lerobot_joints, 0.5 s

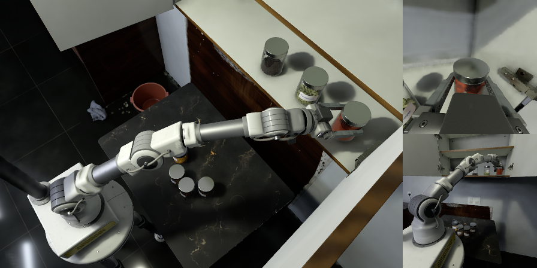R joints 22 50 -24 30 35 30 -17, 776 -398 710, 86 -41 -30, -43 -90 0, 71. Torso joints 464. Camera 199 -512 1494, 26 37 -89, 80 -60 -2
{"j1.pos": 22.1, "j2.pos": 50.4, "j3.pos": -23.9, "j4.pos": 30.0, "j5.pos": 34.9, "j6.pos": 30.4, "j7.pos": -16.6, "grip.pos": 89, "t1.pos": 463.9}

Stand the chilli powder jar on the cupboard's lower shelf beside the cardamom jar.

{"j1.pos": 21.7, "j2.pos": 49.4, "j3.pos": -23.0, "j4.pos": 33.2, "j5.pos": 35.2, "j6.pos": 28.4, "j7.pos": -18.2, "grip.pos": 77, "t1.pos": 464.0}
